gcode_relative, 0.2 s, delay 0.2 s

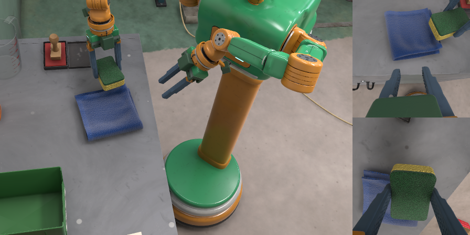R 324 -279 964, 8 18 -98, -89 46 1, 60. L 307 -91 1016, 33 -46 -82, -67 -73 15, 36. Camera 959 266 1910, -53 -25 -81, -56 82 11

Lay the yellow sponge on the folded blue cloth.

T1 G91 G1 X30.1 Y22.4 Z-7.7 A-0.1 B0.2 C-0.7 S53.8
